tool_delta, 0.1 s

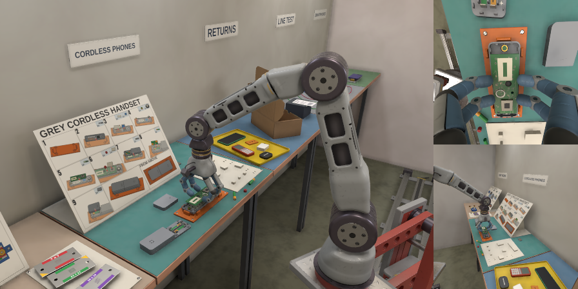R -38 635 996, 0 100 0, -83 0 56, 36, tips 18 -26 130, 18 25 131, -18 25 131, -18 -26 131. Base. Camera 1467, 1 41 91, 100 -2 0

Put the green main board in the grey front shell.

R500500501500501500485t500501499i500496498m500495498r500506498 B500500500
